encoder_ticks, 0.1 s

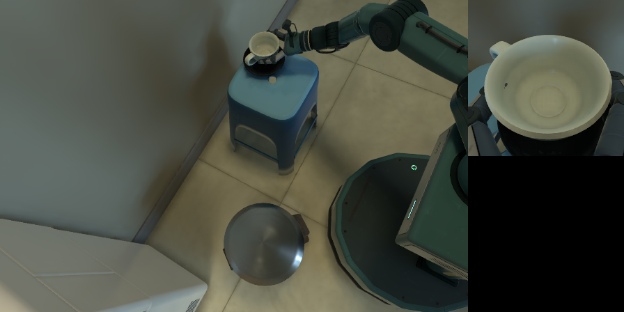R joints 55 -27 92 55 116 50 -58, 685 -217 529, 88 33 -36, 35 -94 -1, 80, tips 0 -46 123, 10 50 124, -10 47 123. Torso joints 407. Camera 349 351 1357, 27 -23 -93, -86 -50 -12
2669,1736,3095,2669,3364,2615,1393,80,0,-46,123,10,50,124,-10,47,123,407

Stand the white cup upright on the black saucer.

2643,1767,3140,2613,3359,2606,1404,65,0,-18,120,10,29,125,-10,22,123,407
